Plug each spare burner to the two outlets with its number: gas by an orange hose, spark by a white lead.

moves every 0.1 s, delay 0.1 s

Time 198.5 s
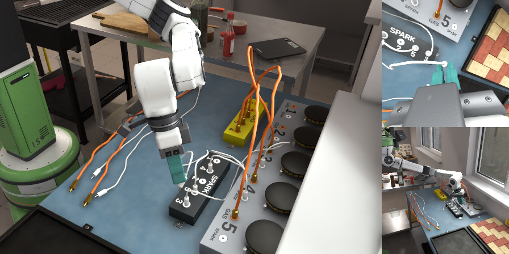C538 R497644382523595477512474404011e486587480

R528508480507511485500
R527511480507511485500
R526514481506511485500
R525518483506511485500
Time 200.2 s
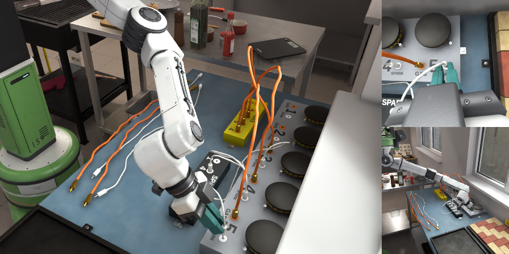C538 R519665367558579481469501405011e472585453

R501506501
R500506500
R499506500
R499507500
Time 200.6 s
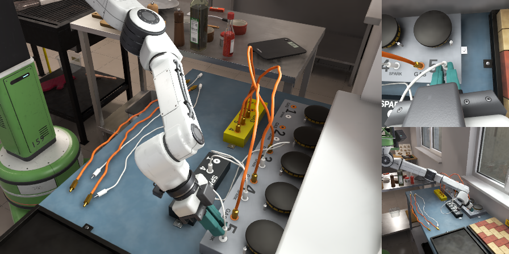C538 R519667367558579481469501405011e471586453

hold
hold
hold
R499504500
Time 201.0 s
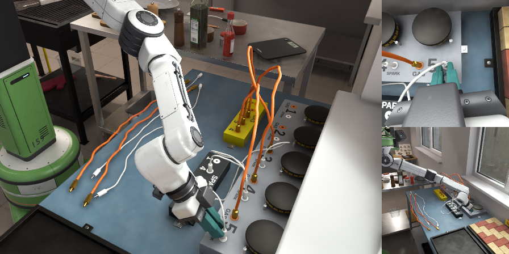C538 R519669367558579481469501405011e471587452

R498508501499500499500
R498511501
R498511501
R498512501500500501500
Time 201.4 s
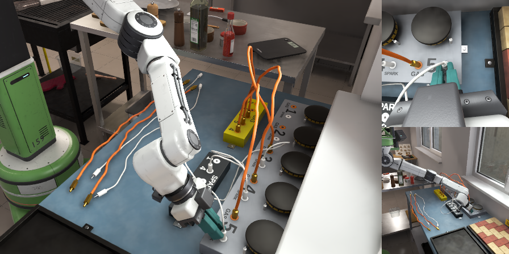C538 R519671367560577480469500405011e470587452

R498515502
hold
hold
R498507501502501504500
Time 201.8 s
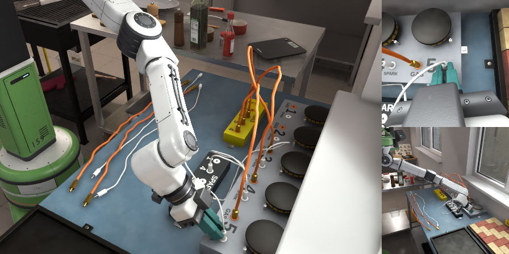C538 R519671367562576479469499405011e469588452

R499500500503501505500
R499499500
hold
R499499500
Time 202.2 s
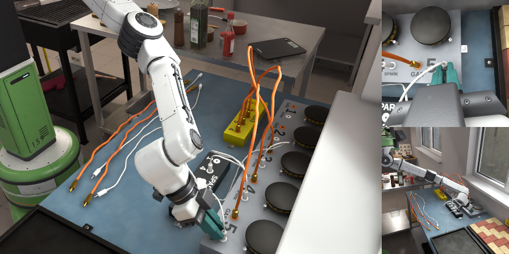C538 R519671367559579481468500405011e470588452

hold
hold
R499499500500500501511
hold
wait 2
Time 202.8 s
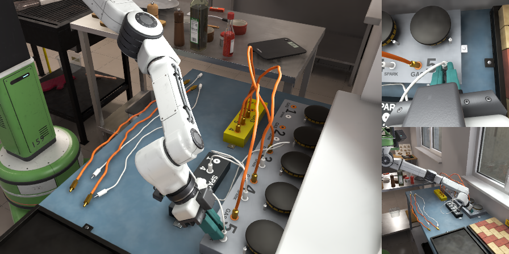C538 R519671367558579481468500405011e470587452

hold
hold
hold
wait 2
R495489502
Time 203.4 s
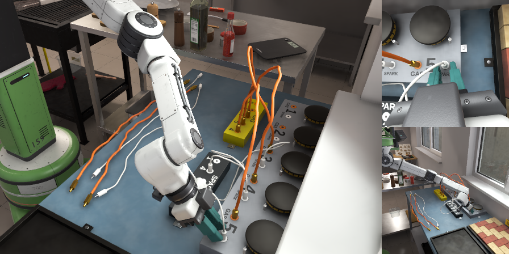C538 R519670367558579481468500405022e470587452

R489478505500499500500e517490513
R483469508499498503500
R479467512499496508500
R478467514498494513500
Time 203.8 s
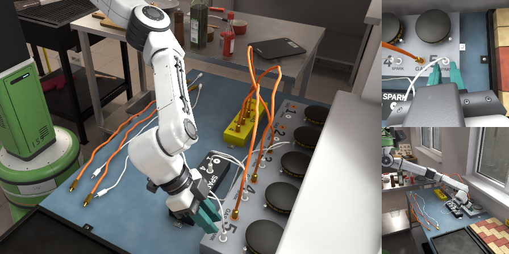C538 R515663369557580481469499405022e476584457

R478470515497492516500
R478474517497491517500
R477476519497491517500e513497523
R476479522496491518500e512501525
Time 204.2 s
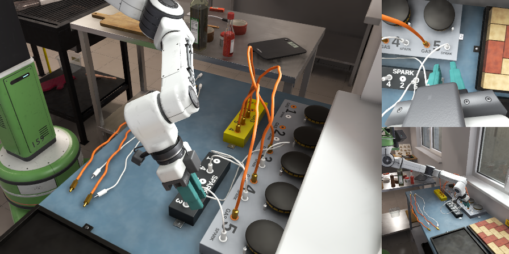C538 R507652374544588482479491403022e483582467

R476482524496490518500e510504527
R475486526497490518500
R475488526497491517500
R475492528496491518500
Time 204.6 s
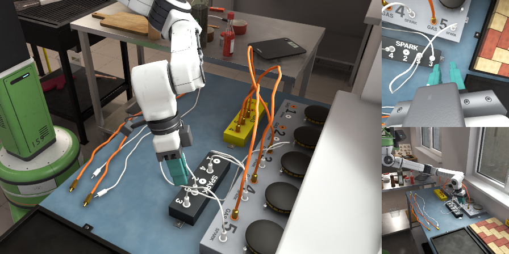C538 R496643385521596482497482402022e487583478

R475494529496491518500
R476496529497491518500e498520534
R476498529497491518500e496520534
R476501530497491518500
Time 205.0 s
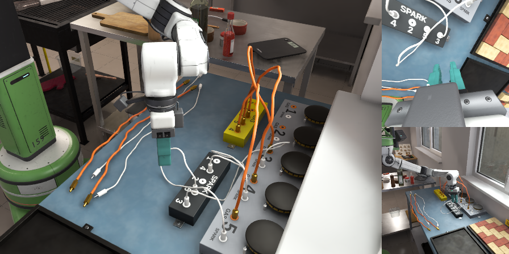C538 R487640395502598478512478403022e487591492

R475503530496491517500
R475507528496491517500
R475510526497491518500
R474514524497491518500e474530530
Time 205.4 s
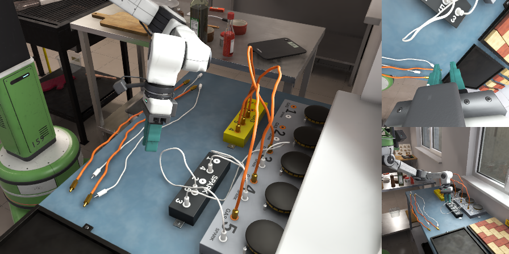C538 R475641408479593471532478408022e482603506

R474517521497492517500
R475521517497491517500
R476525512496491517500
R477529507496491517500
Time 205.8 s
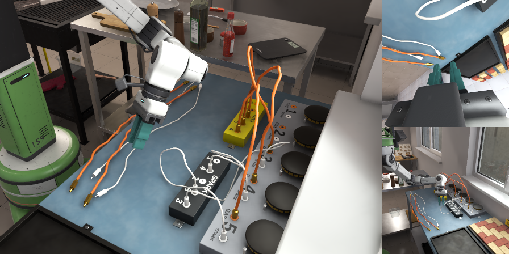C538 R465648417461584463549484414022e469616518

R480531503497492517500
R482532499497492517500e465522502
R485532496497492516500e468519499
R489527495497493512500e475514496
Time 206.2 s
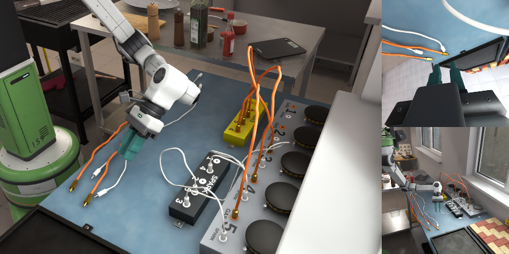C538 R456661419447570453562494422022e452627521

R493521495498495508500
R496511498
hold
hold
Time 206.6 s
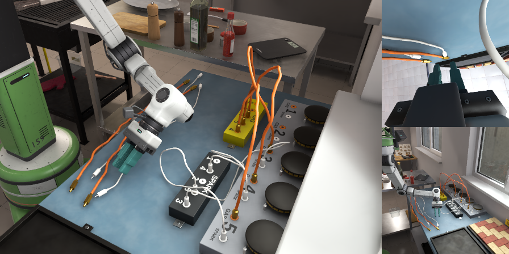C538 R453670417442561446568500427022e445632520

hold
R489508490500502500500
R479515481500503500500
R475518478
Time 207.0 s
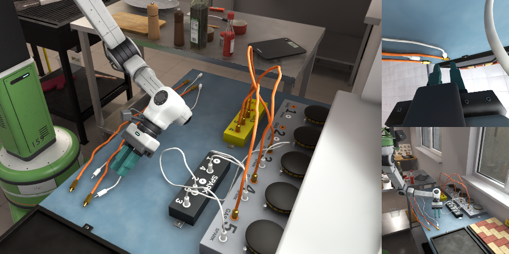C538 R451671416442562447567500426022e444632519

R480516481
R485514487
R491512493
R496508497
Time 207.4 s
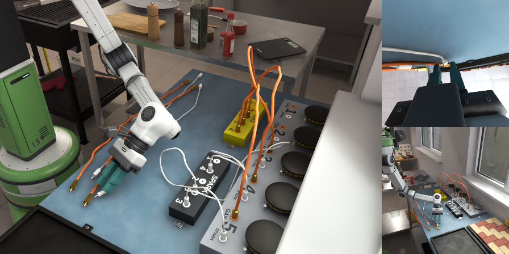C538 R442679408441562448566500425022e442634513

R499505498
hold
R500501500
hold
R500501500500500500478
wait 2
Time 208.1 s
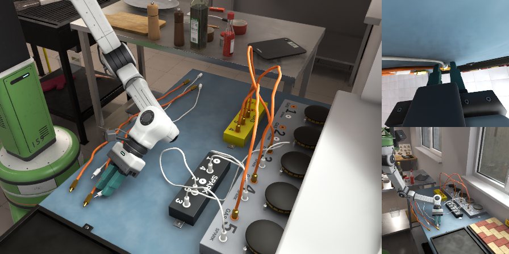C538 R441681407441561448566500425022e441634512

hold
R500501500
hold
hold
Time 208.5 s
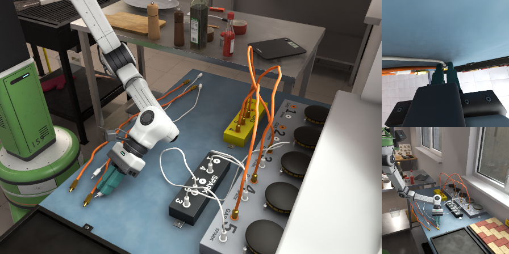C538 R441681407441561448566500425011e441634512

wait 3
R500498500
R500493500
R500484500501501497500e510496504
R502475501503502494500
R507467502505504489500
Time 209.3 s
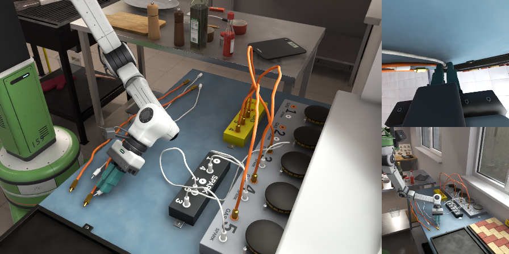C538 R441679407441562448566500425011e442634512

R512463503506506486500
R519464505506507484500
R524467506506506483500
R530472507507506483500
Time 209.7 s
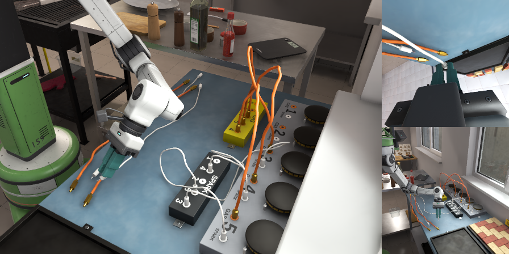C538 R445665408450575457560495420011e455627513

R533477509507506483500e539469494
R537482510507506483500e536469496
R538486510506507483500e531470496
R539490510507507483500
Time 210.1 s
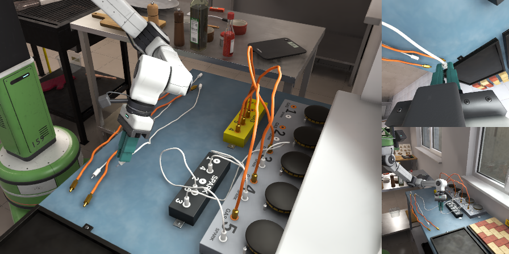C538 R458654411467589468551489415011e471615511

R540493511507506483500
R540496511507506482500
R541497511507506482500
R541498510507506483500
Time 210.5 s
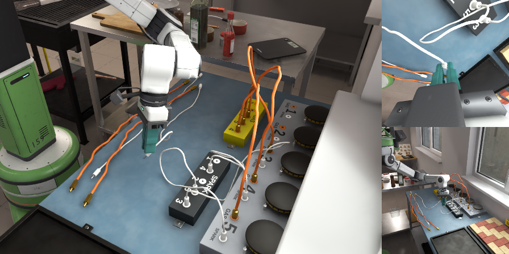C538 R477650416490598481538486409011e481604509

R540499511507506483500e515477500
R540500511507507482500e514477501
R541500511506507482500e512479501
R540500510506506483500
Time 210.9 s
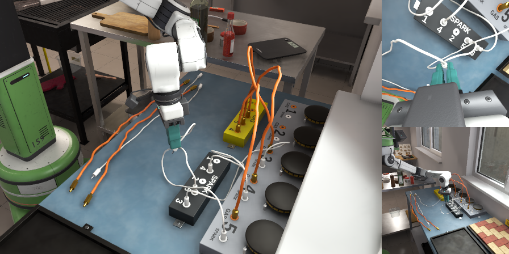C538 R491650420511599490528487405011e487595509

R540501511507506483500
R540503511507506483500
R540506511507506483500
R538511510507506482500e504491499
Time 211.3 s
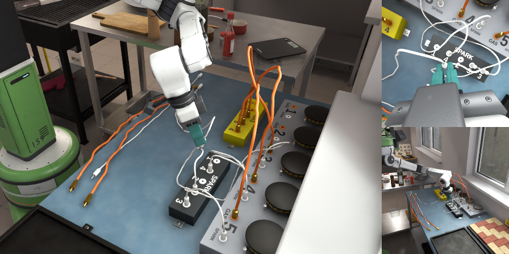C538 R510651425537593498514492401011e490588509

R533517508506506483500e502495497
R524523506505505486500e499502496
R514525504504504490500e497507495
R504524502e496509495
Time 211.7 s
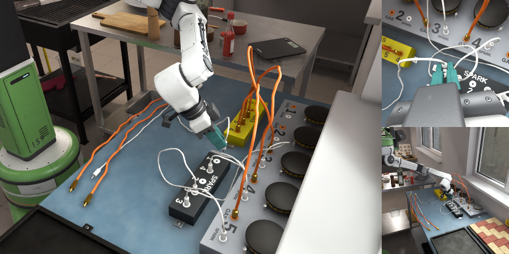C538 R525658429557582502505499400011e491587508

R498519501500501498500
R492511502
R487505502
R485501502
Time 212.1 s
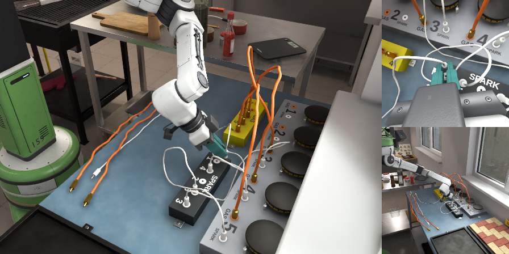C538 R525666430561579502503500400011e489590507

R487500503
R492499502
hold
hold
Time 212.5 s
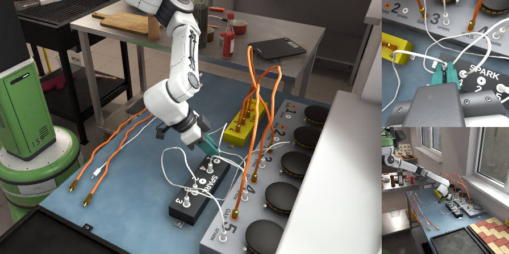C538 R520666431561579502503500400011e489591508

hold
R499501500
R498502501
R498504501
R499505501
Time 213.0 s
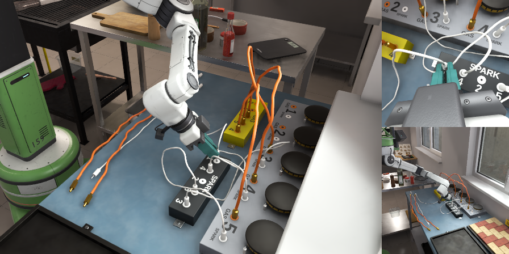C538 R519667431561579502503500400011e488592508

R500506500
R500507500
hold
hold
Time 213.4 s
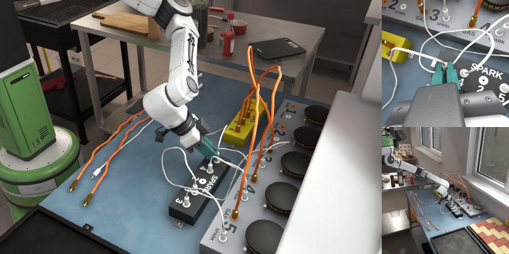C538 R519669431562579502503500400011e488593508

R499500500
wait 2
R499504500500500500500
R498508500
R498510500500500499500e499502496
R497510500
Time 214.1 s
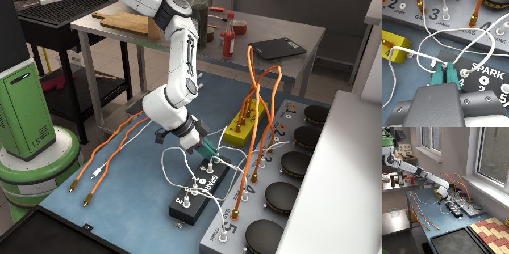C538 R519670431562578502503500400011e487594508

R497512500
R497515500
hold
R497515500
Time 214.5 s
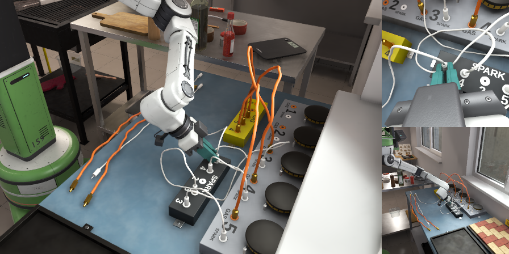C538 R519671431565576502503500400011e487594507

hold
hold
R498507500501500505500
R498500500501500506500
R499498500
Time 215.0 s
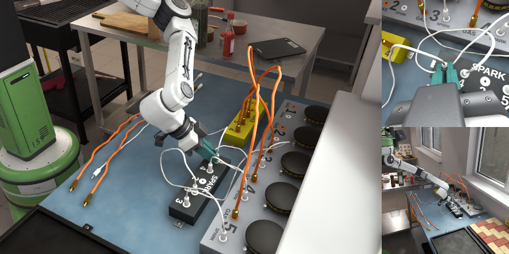C538 R519671431565576502503500400011e487594507

hold
hold
hold
hold
R498498500499500501511
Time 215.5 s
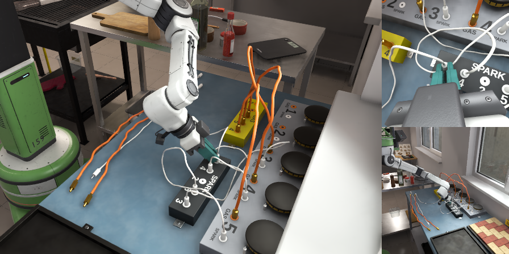C538 R519671431562579503503501400011e487594507

hold
hold
hold
hold
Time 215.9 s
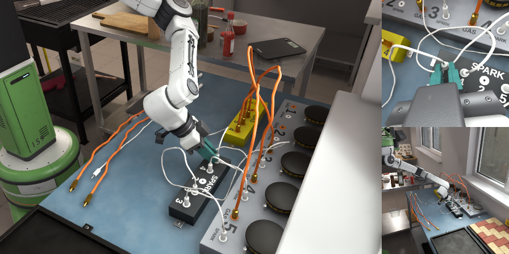C538 R519670431561579502503500400016e487594508

R501500500
hold
hold
hold
R494489501
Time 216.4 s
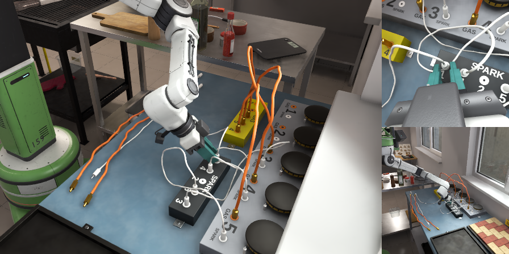C538 R519670431561579502503500400022e487594508

R489478502501501500500e506489504
R485469506503503501500e509483507
R483467510506506503500e510479509
R483468514509509506500
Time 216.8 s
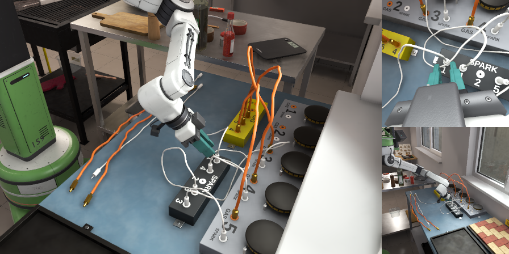C538 R515663432561579502501502400022e490590509

R484471517511511507500
R486476521513512508500
R488479525513513508500
R490482527513513508500
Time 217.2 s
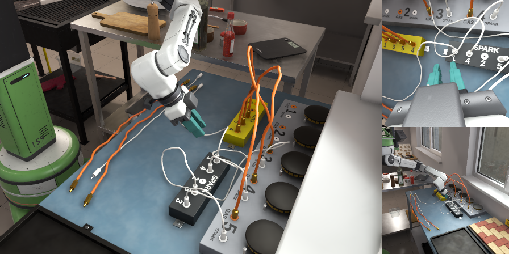C538 R509652438555583505488513402022e493580515

R491484530513512508500e506474517
R492487531513512508500
R493489533513512508500
R494491534513512509500
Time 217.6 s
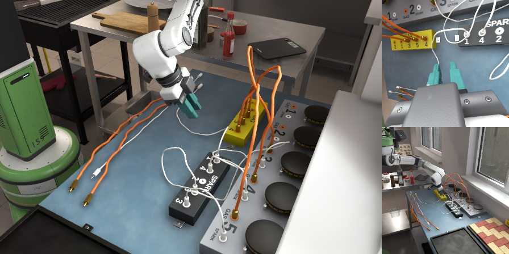C538 R505644451546588512466530411022e495570522

R494493534513513509500
R495495534513513508500
R496496534512512508500
R497498535512512508500
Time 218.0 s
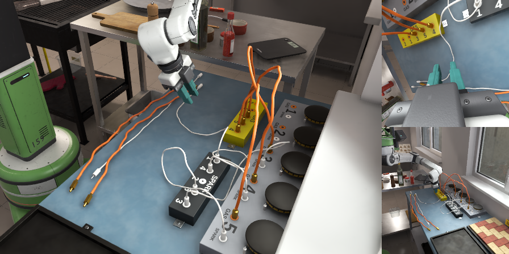C538 R502641465538590521446540426022e495563530

R498499535513513508500e496490519
R498499535513513508500e494496519
R498500535513512508500e492503522
R499501535513512507500e491506521
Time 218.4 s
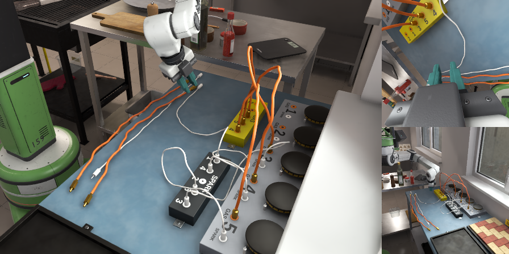C538 R501640480532590531429544445022e493559539

R499503535513512508500e491505520
R499504535513513508500e491504518
R499505535513513508500e492501517
R499507534512513508500e492501515
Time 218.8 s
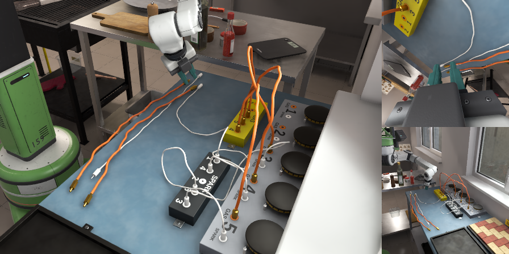C538 R501641493529587540418544464022e489561547

R500508534512512508500e491503516
R501510533513512507500e494501512
R501512533513513507500e494502510
R502514531513513508500e497499507
